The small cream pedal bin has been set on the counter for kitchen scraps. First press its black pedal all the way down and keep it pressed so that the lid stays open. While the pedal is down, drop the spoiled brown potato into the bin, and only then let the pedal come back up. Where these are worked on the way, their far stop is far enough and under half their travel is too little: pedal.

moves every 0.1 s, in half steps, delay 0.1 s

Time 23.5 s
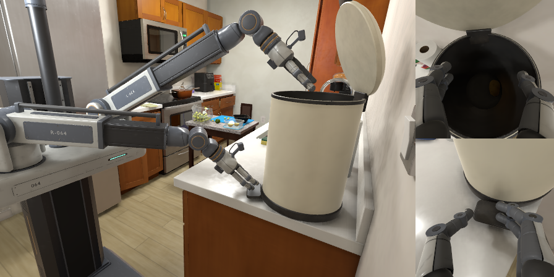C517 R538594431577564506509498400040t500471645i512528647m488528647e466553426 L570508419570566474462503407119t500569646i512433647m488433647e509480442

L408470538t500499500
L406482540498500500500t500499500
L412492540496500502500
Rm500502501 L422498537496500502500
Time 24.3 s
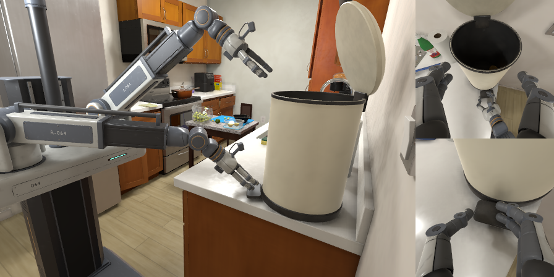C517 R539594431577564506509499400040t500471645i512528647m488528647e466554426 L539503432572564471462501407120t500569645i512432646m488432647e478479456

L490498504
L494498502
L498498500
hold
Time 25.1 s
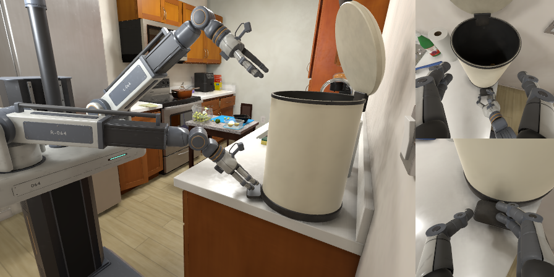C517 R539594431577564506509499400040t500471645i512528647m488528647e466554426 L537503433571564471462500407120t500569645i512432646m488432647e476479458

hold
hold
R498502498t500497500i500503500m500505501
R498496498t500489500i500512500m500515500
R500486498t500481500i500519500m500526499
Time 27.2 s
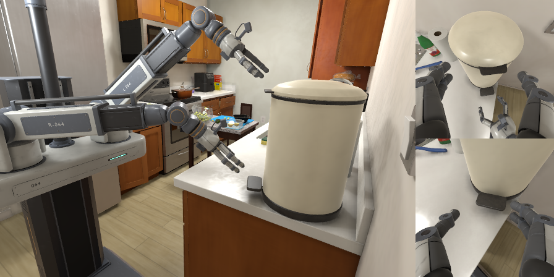C517 R523574429576564507509500400091t500445645i512553647m488554647e451536424 L538503433571564471462500407120t500569645i512432646m488432647e476479458

hold
hold
hold
hold
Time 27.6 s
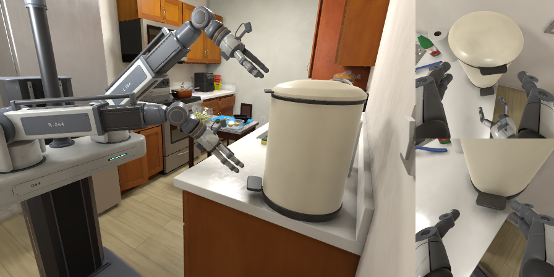C517 R522574429576564507509500400091t500445645i512553647m488554647e450536424 L538503433571564471462500407120t500569645i512432646m488432647e476479458

hold
hold
hold
hold
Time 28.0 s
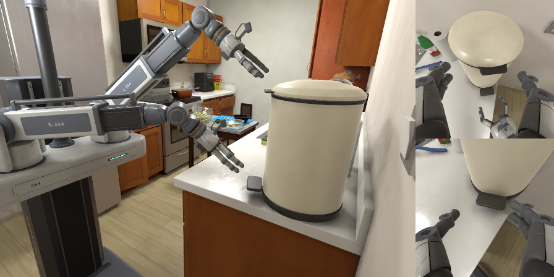C517 R522574429576564507509500400091t500445645i512553647m488554647e450536424 L538503433571564471462500407120t500569645i512432646m488432647e476479458

done
